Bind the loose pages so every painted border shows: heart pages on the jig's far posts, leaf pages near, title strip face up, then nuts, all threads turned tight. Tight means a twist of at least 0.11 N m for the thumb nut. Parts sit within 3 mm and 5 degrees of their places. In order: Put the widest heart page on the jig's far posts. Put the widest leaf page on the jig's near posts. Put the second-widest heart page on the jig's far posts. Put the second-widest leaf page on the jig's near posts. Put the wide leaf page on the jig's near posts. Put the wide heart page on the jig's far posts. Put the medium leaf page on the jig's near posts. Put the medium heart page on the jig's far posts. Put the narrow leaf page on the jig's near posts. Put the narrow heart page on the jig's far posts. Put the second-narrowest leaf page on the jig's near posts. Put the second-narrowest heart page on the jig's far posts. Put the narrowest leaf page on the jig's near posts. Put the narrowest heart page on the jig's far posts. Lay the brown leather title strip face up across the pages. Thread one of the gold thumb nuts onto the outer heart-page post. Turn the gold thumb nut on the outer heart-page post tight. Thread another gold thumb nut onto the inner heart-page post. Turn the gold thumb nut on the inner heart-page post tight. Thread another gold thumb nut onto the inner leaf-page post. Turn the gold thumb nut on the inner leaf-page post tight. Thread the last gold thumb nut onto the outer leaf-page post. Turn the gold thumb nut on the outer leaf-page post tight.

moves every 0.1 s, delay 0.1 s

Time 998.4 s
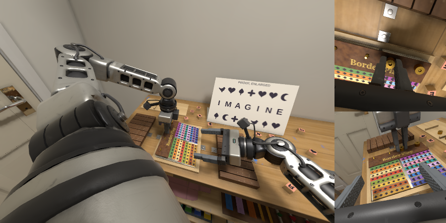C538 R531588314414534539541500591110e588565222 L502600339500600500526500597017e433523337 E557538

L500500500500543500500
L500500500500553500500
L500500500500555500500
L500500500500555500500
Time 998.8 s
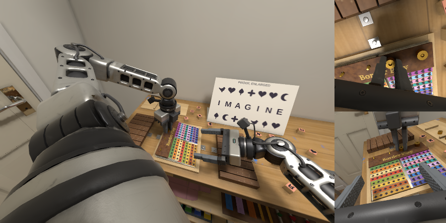C538 R531588314414534539541500591110e588565222 L502600340500600500579500562017e433523337 E557538

L500500500500555500500
L500500500500555500500
L500500500500555500500
L500500500500555500500
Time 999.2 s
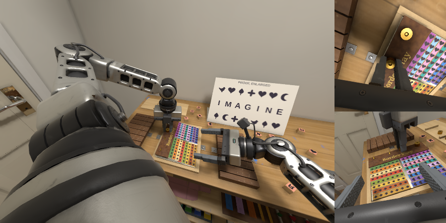C538 R531588314414534539541500591110e588565222 L502600340500600500599500483017e433523337 E557538

L500500500500555500500
L500500500500555500500
L499500500500555500500
L499500500500555500500
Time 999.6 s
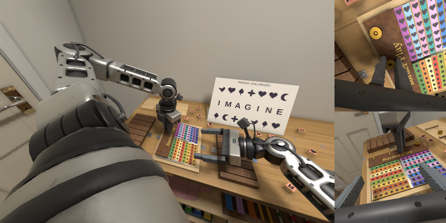C538 R531588314414534539541500591110e588565222 L502600340500600500562500422017e433522337 E557538

L499500500500555500500
L500500500500555501500
L500500500500555501500
L499500500500555500500
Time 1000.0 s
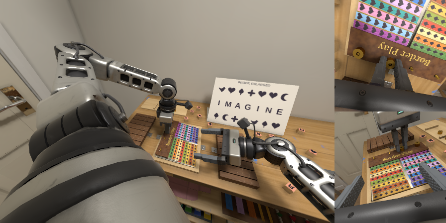C538 R531588314414534539541500591110e588565222 L502600339500600500473500404017e434522337 E557538

L499500500500554500500
L499500500500554500500
L500500500500555500500
L500500500500555500500
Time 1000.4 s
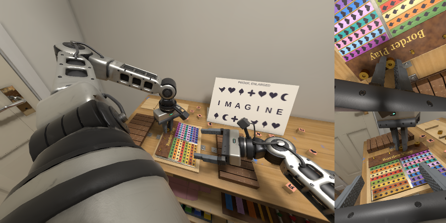C538 R531588314414534539541500591110e588565222 L502600339500600500411500455017e434522337 E557538

L500500500500555500500
L500500500500555500500
L500501500500555500500
L500501500500555500500
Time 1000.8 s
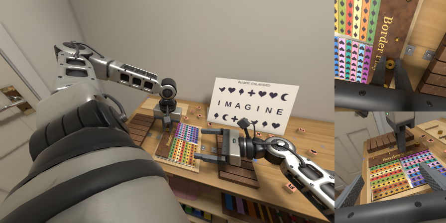C538 R531588314414534539541500591110e588565222 L502600339500600500407500536017e434522337 E557538

L500501500500555500500
L500501500500555500500
L500501500500551500500
L500501500500532500500
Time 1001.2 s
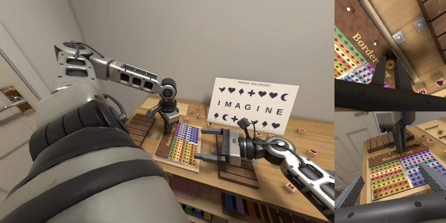C538 R531588314414534539541500591110e588565222 L502600339500600500463500593017e434522337 E557538

hold
L500500500500502500500
hold
hold
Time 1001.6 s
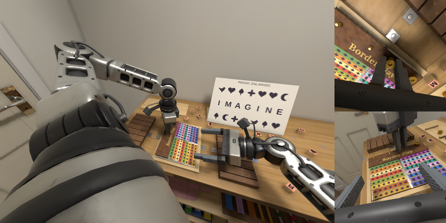C538 R531588314414534539541500591110e588565222 L502600339500600500482500598017e434522337 E557538

L500501500500500500510
L500501500500500500509
hold
hold
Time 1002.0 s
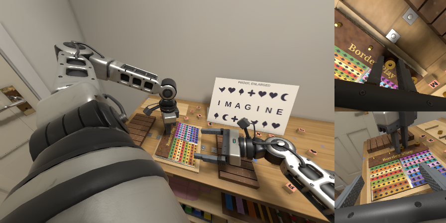C538 R531588314414534539541500591110e588565222 L502601339500600500482500598026e434522337 E557538

L500499500500496500500
L500499500500476500500
L500500500500456500500
L500500500500447500500
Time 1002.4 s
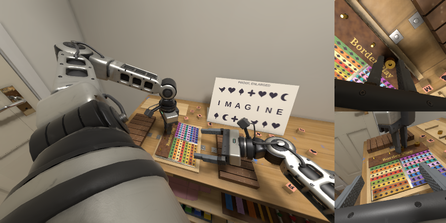C538 R531588314414534539541500591110e588565222 L502600339500600500458500591026e434522337 E557538

L500500501500445500500
L500500500500445500500
L500500500500445500500
L500500500500445500500
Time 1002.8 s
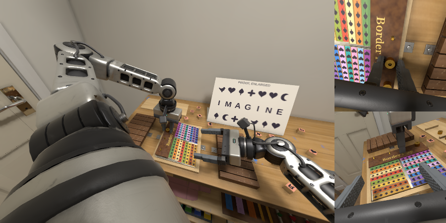C538 R531588314414534539541500591110e588565222 L502600339500600500405500530026e434521337 E557538

L500500500500445500500e500505500
L500500500500445500500
L500500500500445500500
L500500500500445501500
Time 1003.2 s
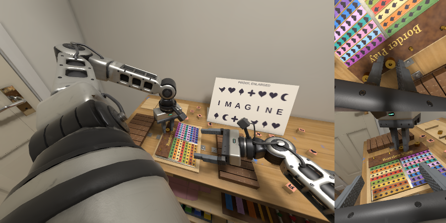C538 R531588314414534539541500591110e589565222 L502600340501600500414500450026e433522337 E557538

L500500500500446501500
L500500500500446500500
L500500500500445500500
L500500500500445500500
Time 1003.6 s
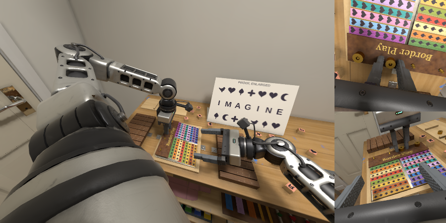C538 R531588314414534539541500591110e588565222 L502600340500600500479500402026e433523337 E557538

L500500500500445500500
L500500500500445500500
L500500500500445500500
L500500500500445500500
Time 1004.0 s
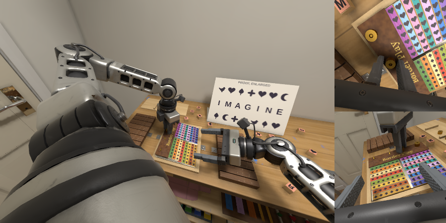C538 R531588314414534539541500591110e588565222 L502600340500600500558500419026e433523337 E557538

L500500500500445500500
L500500500500445500500
L500500500500445500500
L500500500500445500500
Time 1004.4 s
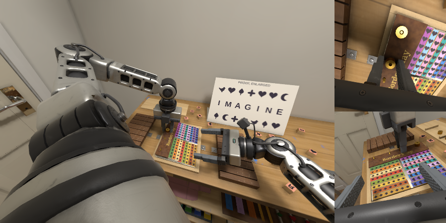C538 R531588314414534539541500591110e588565222 L502600340500600500599500489026e433523337 E557538

L500500500500445500500
L500500500500445500500
L500500500500445500500
L500500500500445500500
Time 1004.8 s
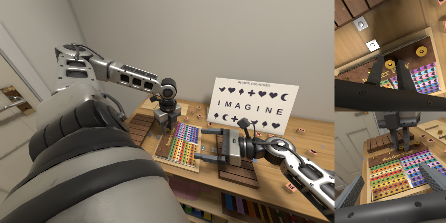C538 R531588314414534539541500591110e588565222 L502600340500600500575500566026e433523337 E557538

L500500500500449500500
L500500500500469500500
L500500500501489500500
hold
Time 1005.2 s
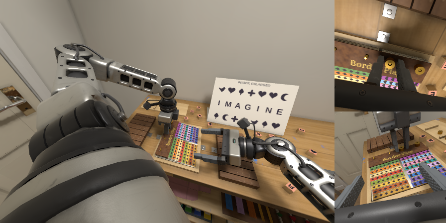C538 R531588314414534539541500591110e588565222 L502600340500600500525500597026e433523337 E557538

hold
L500500500500501500486
hold
hold
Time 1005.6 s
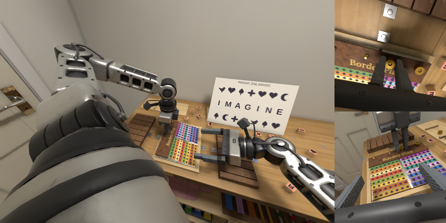C538 R531588314414534539541500591110e588565222 L502600340500600500525500597018e433523337 E557538

L500500500
L500500500500504500500
L500500500500523500500
L500500500500543500500
L500500500500553500500
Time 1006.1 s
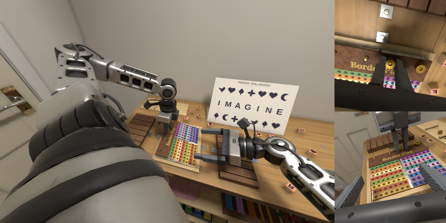C538 R531588314414534539541500591110e588565222 L502600340500600500539500592018e433523337 E557538

L500500500500555500500
L500500500500555500500
L500500500500555500500
L500500499500555500500
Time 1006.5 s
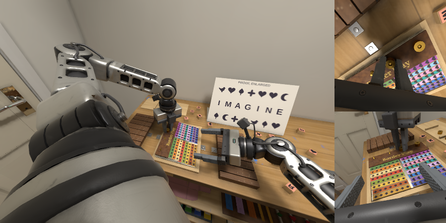C538 R531588314414534539541500591110e588565222 L502600340500600500594500535018e433523337 E557538

L500500499500555500500
L500500500500555500500
L500500500500555501500
L499500500500555501500
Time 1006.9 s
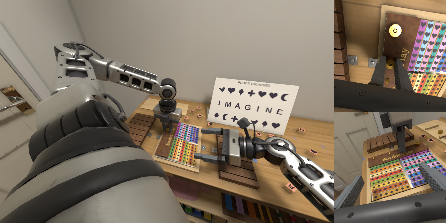C538 R531588314414534539541500591110e588565222 L502600340500600500589500454018e433522337 E557538

L499500500500555500500
L499500500500555500500
L499500500500555500500
L499500500500555500500
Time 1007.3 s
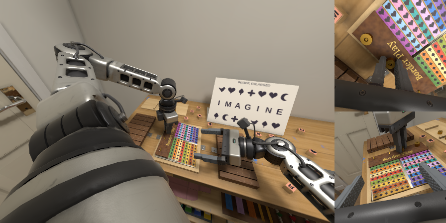C538 R531588314414534539541500591110e588565222 L502601340500600500525500403018e433522337 E557538

L499500500500555500500
L499500500500555501500
L499500500500554501500
L500501500500554500500
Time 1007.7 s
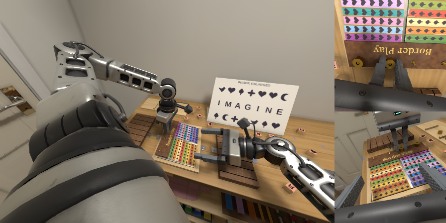C538 R531588314414534539541500591110e588565222 L502601339500600500445500417018e434522337 E557538

L500501500500555500500
L500501500500555500500
L500501500500555500500
L500501500500555500500
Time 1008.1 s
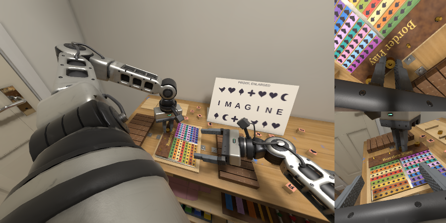C538 R531588314414534539541500591110e588565222 L502601340500600500401500484018e434522337 E557538

L500501500500555500500
L500501500500555500500
L500501500500555500500
L500501500500555500500
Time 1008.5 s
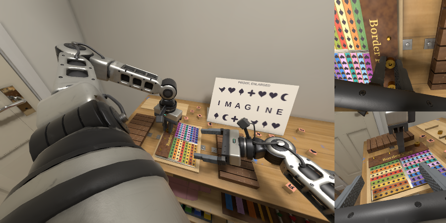C538 R531588314414534539541500591110e588565222 L502601340500600500422500563018e434522337 E557538

L500501500499551500500
L500501500499532500500
L500500500500511499500
hold
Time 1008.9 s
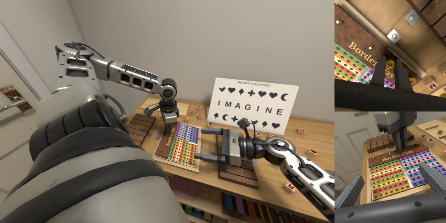C538 R531588314414534539541500591110e588565222 L502601339500600500477500597017e434522337 E557538

L500500500500500500500
hold
hold
L500500500500500500510
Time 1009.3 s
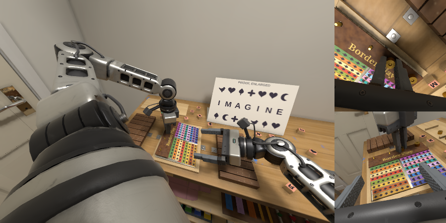C538 R531588314414534539541500591110e588565222 L502601339500600500481500598017e434521337 E557538

L500500500500500500509
hold
hold
L500500500500496500500
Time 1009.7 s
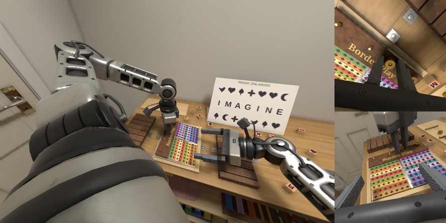C538 R531588314414534539541500591110e588565222 L502601339500600500481500598026e434521337 E557538

L500500500500477500500
L500500500500456500500
L500500500500447500500
L500500500500446500500
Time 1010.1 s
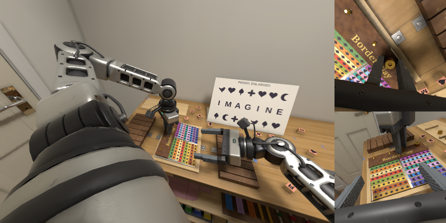C538 R531588314414534539541500591110e588565222 L502601339500600500449500586026e434521337 E557538

L500500500500445500500
L500500500500445500500
L500500500500445500500e499505500
L500500500500445500500
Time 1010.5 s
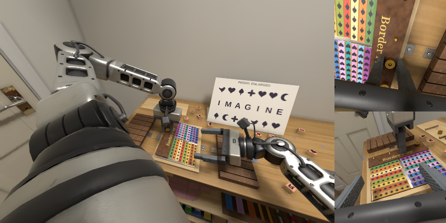C538 R531588314414534539541500591110e588565222 L502601339500600500402500520026e434521337 E557538

L500500500500445500500
L499500500500445501500
L500500500500445501500
L500500500500445500500
